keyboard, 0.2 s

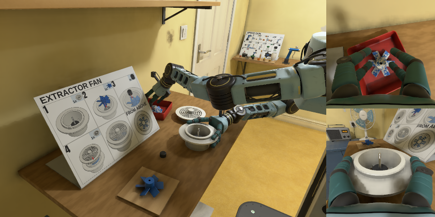R 164 477 735, -80 11 -58, -59 -1 81, 112, tips 20 -68 130, 19 70 129, -19 70 130, -19 -70 129. L -41 454 997, -44 81 40, 67 0 74, 39, tips 19 28 131, 19 -27 131, -19 -27 131, -19 28 131. Base. Camera 520, 1 45 89, 100 -2 0

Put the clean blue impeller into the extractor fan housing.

L> d17 r24 s29 q3 l1 x1
